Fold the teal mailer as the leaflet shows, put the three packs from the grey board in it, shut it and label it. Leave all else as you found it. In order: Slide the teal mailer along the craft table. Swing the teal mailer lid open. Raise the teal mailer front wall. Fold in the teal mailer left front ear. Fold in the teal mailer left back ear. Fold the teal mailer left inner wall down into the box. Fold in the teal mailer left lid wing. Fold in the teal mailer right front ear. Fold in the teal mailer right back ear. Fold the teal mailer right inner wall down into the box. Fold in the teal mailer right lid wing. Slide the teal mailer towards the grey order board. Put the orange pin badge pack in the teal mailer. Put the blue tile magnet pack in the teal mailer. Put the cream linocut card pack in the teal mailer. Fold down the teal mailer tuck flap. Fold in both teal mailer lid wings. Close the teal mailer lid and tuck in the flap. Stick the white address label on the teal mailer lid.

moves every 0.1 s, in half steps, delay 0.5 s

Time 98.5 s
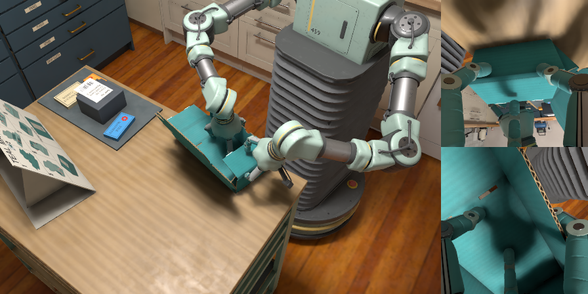C550 R504752468511597523594498465080t500446646i541519647m458514642e481684522 L523739433471587540450523416085t500557649i539477647m458476646e607703415

Ri485507498 Lt500498499m507504499
Ri483505497 Lm507504499
Ri484500497 Lm508504499
Ri485493497
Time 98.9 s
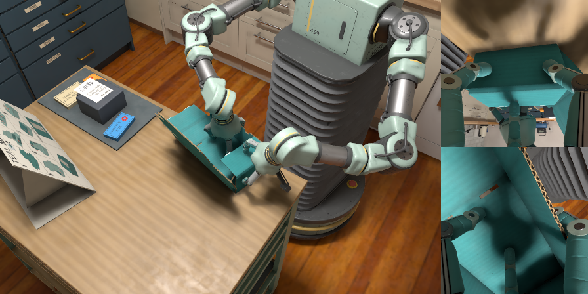C550 R504752468511597523594498465080t500446646i542519647m459514642e480684522 L523739433472586543450525417079t500548648i539477647m458476647e607703415

Lm508504499
hold
Lm509504499
Lm509505499
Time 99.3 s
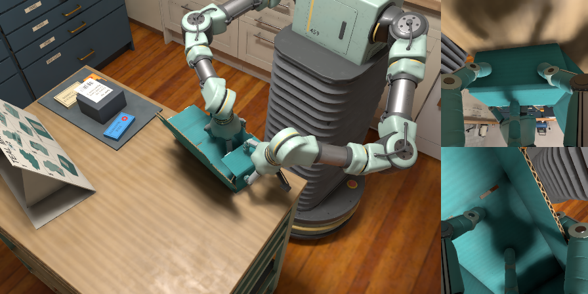C550 R504752468511597523594498465080t500446646i536528646m458515642e480684522 L523739433472586543450525417076t500545646i539477647m459476647e607703415

hold
hold
Lm510505499
hold
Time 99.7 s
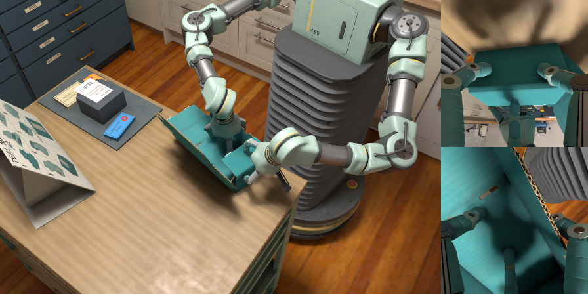C550 R504752468511597523594498465079t500446646i534526646m457514642e480684522 L523739433472586543450525417076t500545646i539477647m459477646e607703415

hold
hold
Lm511505500
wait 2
L502506498509494507500t500495500i496502500m509505499
L503506495523490517500t500489500i490506500m512507499
L505506493532486524500t500488498i484509497m516510496
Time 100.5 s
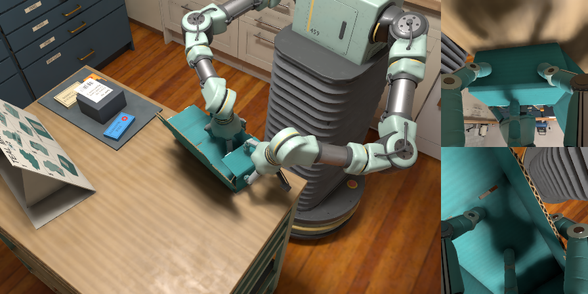C550 R504752468511597523594498465079t500446646i534526646m457514642e480684522 L523739433472586543450525417075t500545646i539477647m460477647e607703415

L505504493538486529500t500475492i470518487m532519487
L505504495538486529500t500472489i467519482m535520482
L503504495541486531500t500482494i481511491m523513490
L497510490540488529500t500498500i500500502m507504498
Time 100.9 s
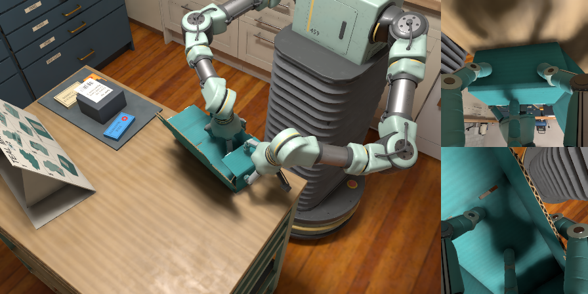C550 R504752468511597523594498465079t500446646i534526646m457514642e480684522 L523739433469583546451527417069t500542647i536479647m463478647e609705415

L487516482541492531500t500506505i510494509m498499504
L476520471541498531500t500503504i507496507m499500504
L465522464537500531500t500502503i505497505m496500504
L470518472528502525500t500502502i505497503m495501504
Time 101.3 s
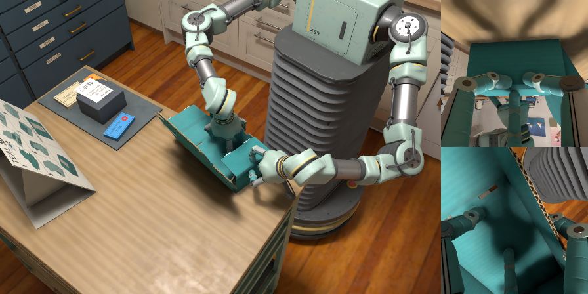C550 R504752468511597523594498465078t500446646i534526646m457514642e480684522 L523738432453566559452537420006t500515638i504498633m489493637e616714418

Lt500496499i495503498m504507498
L487508496t500490495i487507492m512514492
Lt500511503i512493504m487497504
Lt500518505i520488506m480495505
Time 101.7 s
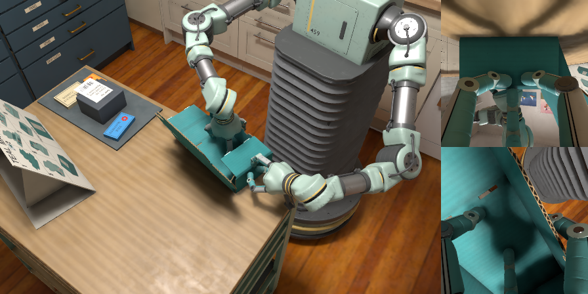C550 R504752468511597523594498465078t500446646i534525646m457513642e480684522 L521740428442542570447546429018t500519643i513493642m488488642e616721422

Lt500519505m476494505
Lm477495504
Lm490500501
Lt500503500i501499500m501502499
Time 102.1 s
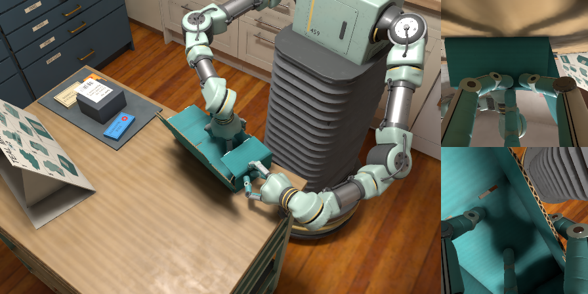C550 R504752468511597523594498465078t500446646i534526646m457513642e480684522 L519740426440533573443547432013t500515641i507496639m488485642e612721423

L500498502m506503499
L498496500
Lt500502501m504501500
L498496500500500498500t500500501
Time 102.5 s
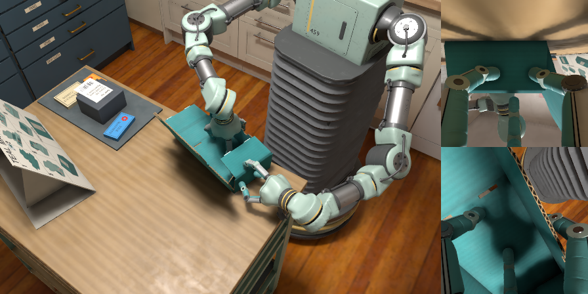C550 R504752468511597523594498465078t500446646i534525646m457512642e480684522 L518742426440534573444547432055t500532646i529483646m464480648e612721423

hold
Lt500499500
hold
hold
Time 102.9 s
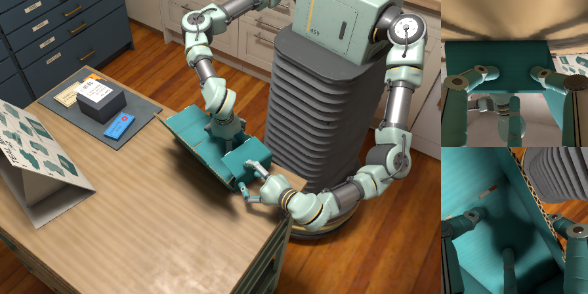C550 R504752468511597523594498465078t500446646i534525646m457512642e480684522 L518742425440534573444547432054t500535646i530483646m470483647e612721423

Lt500511500
Lt500529500
Lt500523501
Lt500514501
Lt500507501
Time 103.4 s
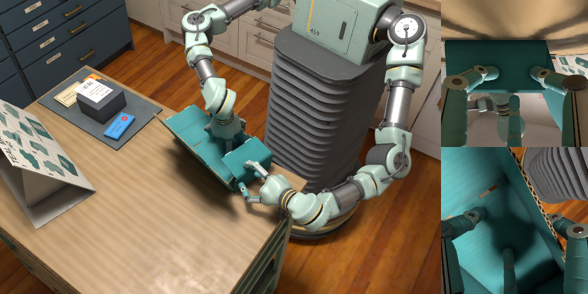C550 R504752468511597523594498465078t500446646i534525646m457512642e480684522 L518741425440534572444547432052t500534647i529483646m471483647e612721423

Lt500506501
Lt500507501
Lt500507501
Lt500507500
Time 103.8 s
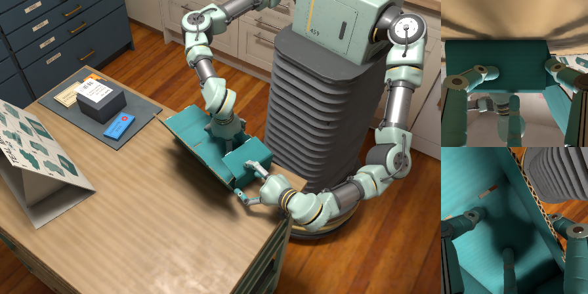C550 R504752468511597523594498465078t500446646i534525646m457512642e480684522 L519741425440534573444547432069t500559648i530483646m471483647e612721422

Lt500508500
Lt500509499
Lt500509499
Lt500510498
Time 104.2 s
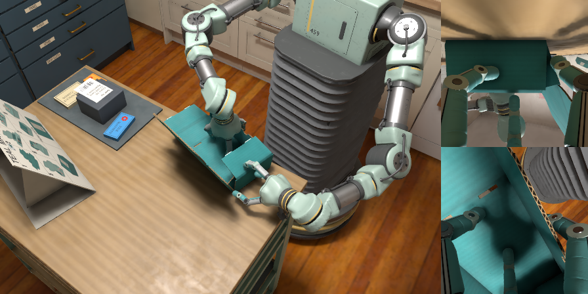C550 R504752468511597523594498465078t500446646i534525646m457512642e480684522 L519741425440534573444547432075t500568649i529483646m471483647e612721422

Lt500508497
L493498505498508500500
L487498510495520497500
L480498513491534495500
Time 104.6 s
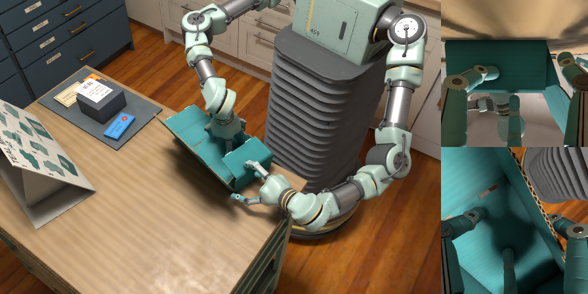C550 R504752468511597523594498465078t500446646i534525646m457512642e480684522 L519741425440534573444547432082t500579648i529483646m471483647e612721422

L476500513489542493500
L484496514489540495500
L500492518488530502500
L517488522487522506500
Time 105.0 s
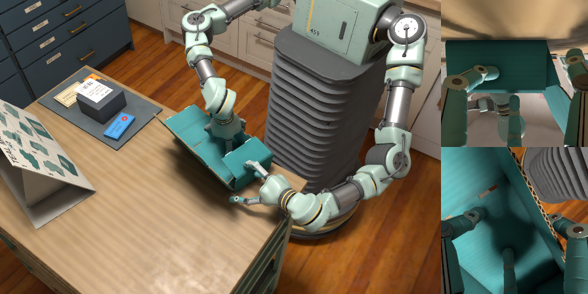C550 R504752468511597523594498465077t500446646i534525646m457512642e480684522 L518741426443535574442547433086t500585646i529483646m471483647e609719422

L528490525487516510500
R499518510 L525492521489512508500
L516494516t500502500
Lt500500501
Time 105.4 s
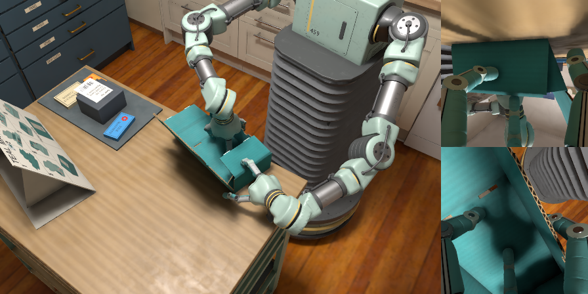C550 R504752468511597523594498465078t500446646i534525646m457513642e480684522 L516741428461541583429544445086t500585645i530483646m471483647e595709422

Lt500498502
Lt500499501
Lt500498501
Lt500496502
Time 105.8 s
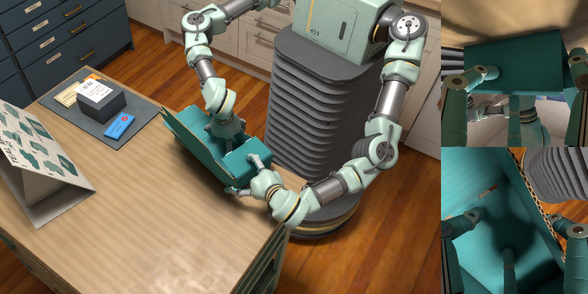C550 R504752468511597523594498465077t500446646i533525646m457512642e480684522 L520741430465544583424538447089t500589644i530483646m471483647e600709420

hold
L501498508
L503498510
L506498511
